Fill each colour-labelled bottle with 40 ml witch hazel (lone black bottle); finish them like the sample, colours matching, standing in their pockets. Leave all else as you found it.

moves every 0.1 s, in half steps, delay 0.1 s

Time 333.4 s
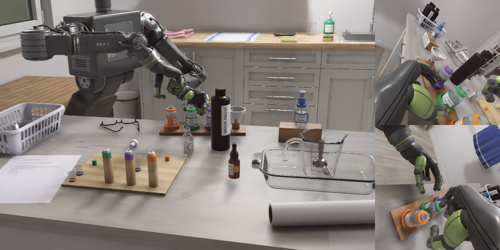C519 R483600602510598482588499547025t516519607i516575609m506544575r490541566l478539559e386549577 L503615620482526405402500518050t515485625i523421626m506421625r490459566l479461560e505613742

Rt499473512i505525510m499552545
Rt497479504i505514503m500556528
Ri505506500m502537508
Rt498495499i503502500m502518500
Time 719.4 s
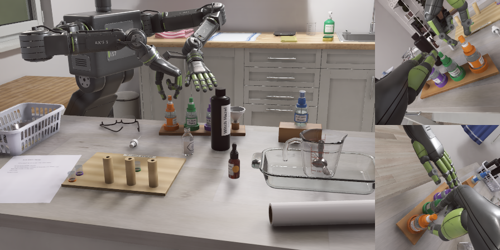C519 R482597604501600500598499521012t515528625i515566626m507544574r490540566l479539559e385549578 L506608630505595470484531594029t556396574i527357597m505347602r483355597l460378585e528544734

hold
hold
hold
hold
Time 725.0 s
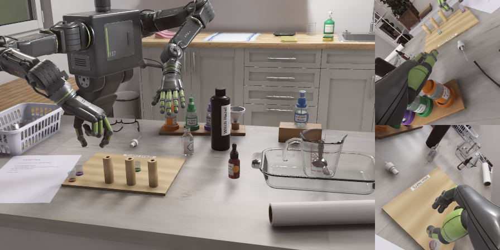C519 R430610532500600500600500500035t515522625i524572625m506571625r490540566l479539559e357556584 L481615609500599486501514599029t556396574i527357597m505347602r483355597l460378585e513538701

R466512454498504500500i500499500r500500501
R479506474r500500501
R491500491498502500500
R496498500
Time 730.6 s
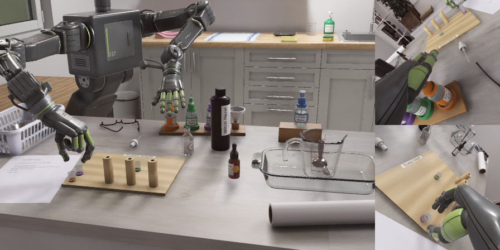C519 R420614518500600499600500496032t515523625i524570625m506571625r490540566l479539559e363557582 L481616608501599484501516599028t556396574i527357597m504350607r483355597l460378585e514541701

hold
hold
hold
hold
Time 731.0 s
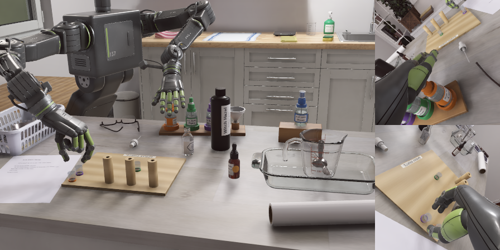C519 R420614518500600499600500496032t515523625i524570625m506571625r490540566l479539559e363557582 L481616608501599484501516599028t556396574i527357597m504350606r483355597l460378585e514541701

R503504506
R505512505
R505522507502500500500
R503528508
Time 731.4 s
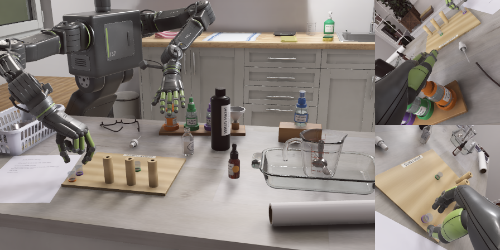C519 R420615518500600499600500496032t515523625i524570625m506571625r490540566l479539559e363557582 L481616608501599484501516599028t556396574i527357597m504350606r483355597l460378585e514541701

R501526506
R500518502 Lm500501500
Lm500497496
R499500504
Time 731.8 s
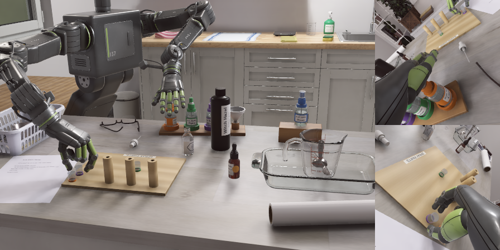C519 R421622518500600500600500495032t515523625i524570625m506571625r490540566l479539559e364559582 L481616608501599484501516599028t556396574i527357597m504351607r483355597l460378585e514541701

hold
hold
hold
hold
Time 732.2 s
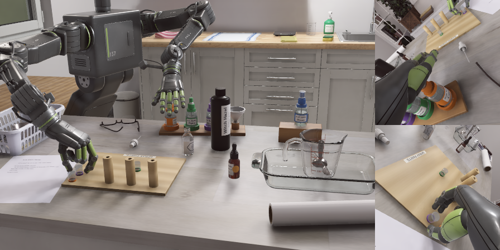C519 R421622518500600500600500496032t515523625i524570625m506571625r490540566l479539559e364559582 L481616608501599484501516599028t556396574i527357597m504350607r483355597l460378585e514541701

R500496504
hold
hold
hold
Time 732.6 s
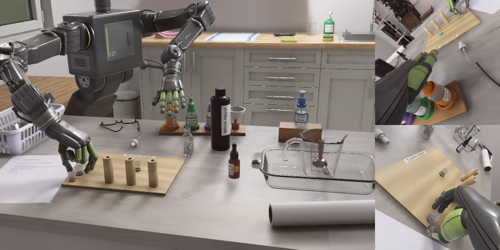C519 R421622518500600500600500496032t515523625i524570625m506571625r490540566l479539559e364559582 L481616608501599484501516599028t556396574i527357597m504350606r483355597l460378585e514541701

hold
hold
Rt500502500i500499500m500499500 L500496504
Rt500505500i500495500m500495500 L507490505
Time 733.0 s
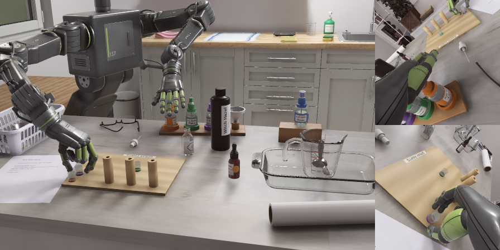C519 R421622518500600500600500496032t515523625i524570625m506571625r490540566l479539559e364559582 L481616608501599484501516599028t556396574i527357597m504350606r483355597l460378585e514541701

Rt500505500 L517482508498500500500
R499496504500498498500t500505500i500495500m500495500 L532468514496502500500e507470521
Rt500505500i500495500m500495500 L547456520496502500500e510462531
R500496504500498500500t500504500i500495500m500495500 L559450525496504500500e522476548
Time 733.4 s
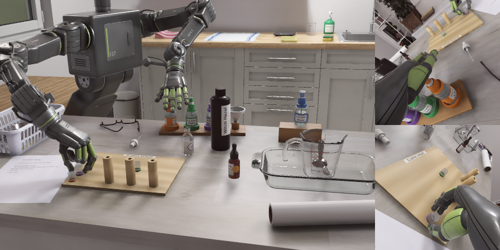C519 R421622518500600500600500496023t515528625i524566625m506566625r490540566l479539559e364559582 L484613608501599483501517599028t556396574i527357597m504350606r483355597l460378585e515537704

Rt500504500i500495500m500495500 L566450526494504501500
Ri500494500m500495500 L574454527494502501500
R498496502t500500499i500499500m500495500 L578462529496502500500
R498486502498498500500t500503499i499498499m500499499 L585474532496504500500
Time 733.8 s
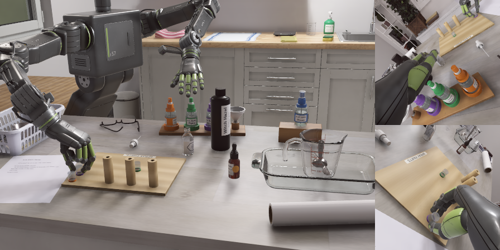C519 R421622519500600500600500497015t515531625i524561626m506560625r490540566l479539559e365559581 L499602614500598478504522598028t556396574i527357597m504350606r483355597l460378585e519531715

R503472506t501511497i499496498m500498498r500500499 L589490535494504501500
R519466520500500500500t501517495i499493497m500496497r500500497l501501498 L593508535494504501500
R534468534t501515496i499493498 L589524533496504500500
R536476534r500500497l501501497 L578536531496504500500
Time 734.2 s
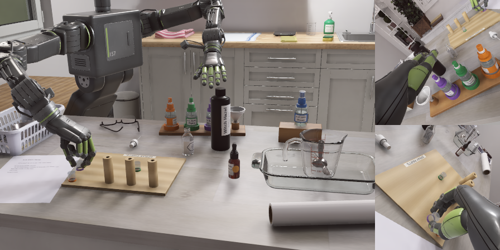C519 R422619519500600500600500498013t515532624i524561625m506560625r490540566l479539559e363558582 L516599619499597475506525597028t556396574i527357597m504350606r483355597l460378585e526538728

R530484529i498492498m499494498r500500497 L570540528494504499500
R528486529r500500497l500500498 L563542524494502499500
R537484536500498500500r500500497l500500498 L555538519494502501500
R557480552t502513496r500500497l500500498 L540530517496502500500
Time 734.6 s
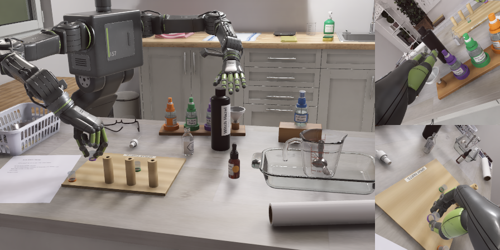C519 R430614526500600500600500498012t515533624i524561626m506559625r490540561l479540556e361557582 L534608626497596471508529595028t556396574i527357597m504350606r483355597l460378585e529555735

R573476566500498500500i498491497l500501498 L524518511
R579474571t502514496r500501497l500501498e517488494 L511506507e500508496
R582474575500498498500l500501498e525486493 Le500498496
R584474574 L498498502
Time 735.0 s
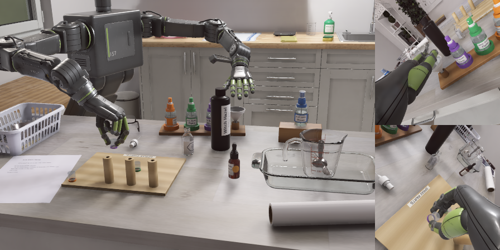C519 R445610538499600500600501499011t515533624i524561626m506559625r490540558l479541553e363555582 L541613628497595469509531595028t556396574i527357597m504350606r483355597l460378585e529562737

R584476574500498500500r500501499l500501499
R584476574500498500500t502515495
R582476575500498500500i498490497m500494497r499502499
R582476575e561484490
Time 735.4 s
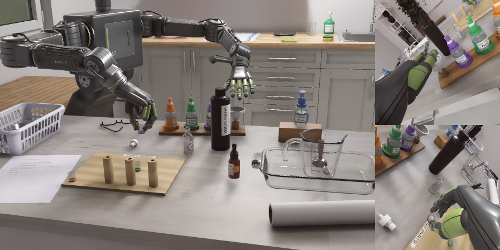C519 R464605554500600500600500501011t515533624i524561626m506559625r490541557l478542551e371553580 L541613628497595470509531595028t556396574i527357597m504350606r483355597l460378585e529561736

R584476574500498500500t502516495e564478494
R584476576
R582476575500498500500i498489496
R582474575
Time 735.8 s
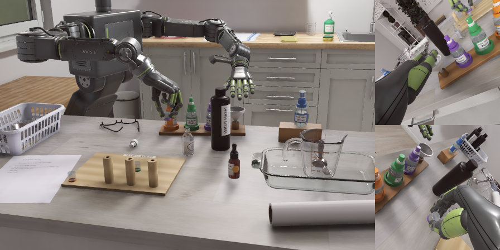C519 R482601570499600500600501502011t515533624i524561626m506559625r490543556l478542551e384550578 L541614628497595470509530595028t556396574i527357597m504350606r483355597l460378585e529562736

R582476575
R584476574500498498500e589476515
R581476573e585478520
R575478567e584482524
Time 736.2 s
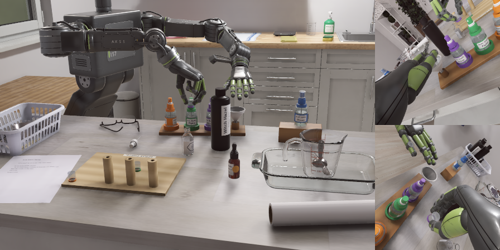C519 R501596586500600500600500503011t515533624i524560626m506559625r490543556l478542551e402546580 L541613628497595470509531595028t556396574i527357597m504350606r483355597l460378585e529561736

R566480560500498500500e578486527
R548486545e555494521
R528490529
R509494511
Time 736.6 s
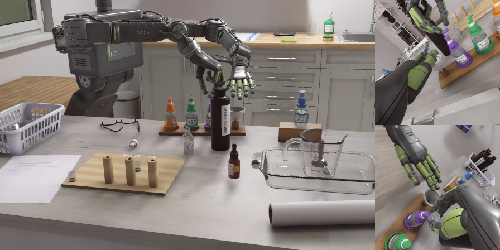C519 R516592598499600500600501505011t515533624i524560626m506559625r490543556l478542551e417542585 L541613628497595469509531595028t556396574i527357597m504350606r483355597l460378585e529561737

R500496502
hold
hold
hold
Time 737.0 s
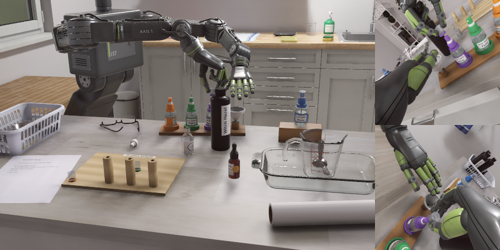C519 R518591599500600500600500504011t515533624i524560626m506559625r490543556l478542551e419542586 L541613628497595469509531595028t556396574i527357597m504350606r483355597l460378585e529561737

hold
L496496500
hold
hold
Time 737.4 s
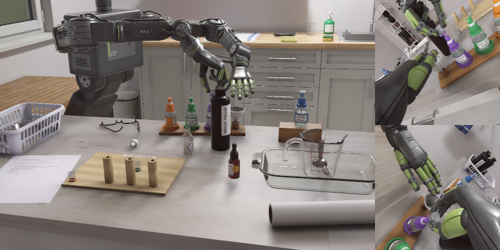C519 R518591599500600500600500504011t515533624i524560626m506559625r490543556l478542551e419542586 L541613628497595469509531595028t556396574i527357597m504350606r483355597l460378585e529561737

L498498500m500501500
Lm500497496
hold
hold
